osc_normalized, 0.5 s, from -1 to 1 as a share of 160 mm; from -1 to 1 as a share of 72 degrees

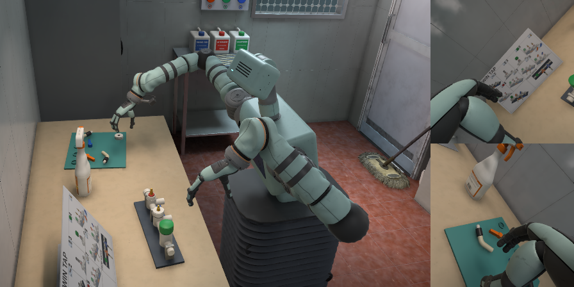R 541 -402 120, -1 2 -100, 96 28 0, 49, tips 13 9 104, 20 70 105, 5 70 105. L 406 364 330, -1 0 -100, -100 0 1, 81, tips 13 10 103, 18 -89 104, 3 -90 105. Base. Camera 676 1163 973, -28 -82 -50, -96 27 8

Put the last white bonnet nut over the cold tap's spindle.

[0.072, -0.624, -0.139, -0.007, -0.003, 0.056, -0.22, 0.000, 0.000, 0.000, 0.000, 0.000, 0.000, 0.000, 0.000, 0.000, 0.000, -0.002, 0.000, 0.000, 0.000, 0.000, -1.00, 0.000, 0.000, 0.000, 0.000, 0.000, 0.000, 0.000, 0.000, 0.000, 0.000, 0.000, 0.000]
